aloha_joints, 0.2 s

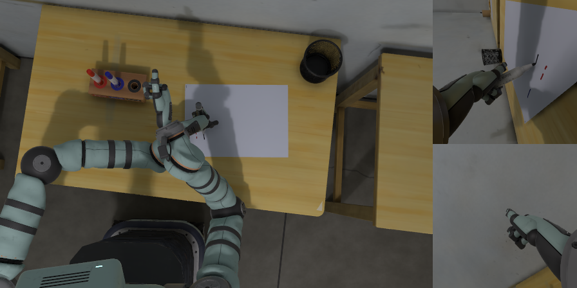R joints 50 15 -7 125 31 -62 120, 580 -54 362, 41 90 16, 90 -43 9, 0, tips 45 84 66, 20 40 48, 4 38 46. L joints 99 12 -94 78 29 -56 56, 587 -182 43, 72 8 -69, -25 96 -15, 0, tips 54 -81 66, 18 -35 49, 4 -37 46. Torso joints 147. Base. Camera 362 -246 1398, 9 1 -100, 3 -100 0
[1.723, 0.206, -1.633, 1.360, 0.506, -0.980, 0.982, 0.00, 0.054, -0.081, 0.066, 0.018, -0.035, 0.049, 0.004, -0.037, 0.046, 0.874, 0.254, -0.114, 2.175, 0.545, -1.079, 2.101, 0.00, 0.045, 0.084, 0.066, 0.020, 0.040, 0.048, 0.004, 0.038, 0.046, 0.147, 0.000, 0.000, 0.000]

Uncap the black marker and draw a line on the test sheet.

[1.724, 0.206, -1.636, 1.324, 0.498, -0.939, 0.962, 0.00, 0.055, -0.080, 0.067, 0.019, -0.038, 0.047, 0.004, -0.041, 0.043, 0.874, 0.254, -0.114, 2.175, 0.546, -1.079, 2.101, 0.00, 0.046, 0.084, 0.065, 0.020, 0.044, 0.046, 0.004, 0.043, 0.044, 0.147, 0.000, 0.000, 0.000]
